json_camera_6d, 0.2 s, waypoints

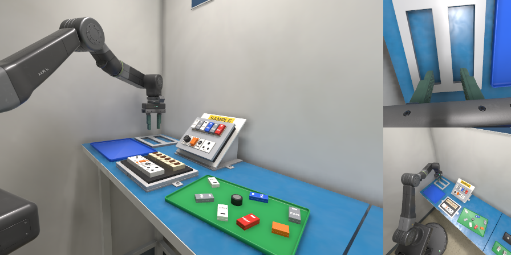R -192 -3 1000, -3 99 17, -77 8 -63, 42. Camera 248, 4 -98 -17
{"arm": {"position": [-0.192, -0.003, 1.000], "rotation": [0.634, 0.150, -0.759, -0.773, 0.080, -0.630], "gripper": 0.042}}

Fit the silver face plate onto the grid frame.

{"arm": {"position": [-0.194, -0.002, 1.007], "rotation": [0.634, 0.154, -0.758, -0.772, 0.083, -0.630], "gripper": 0.042}}
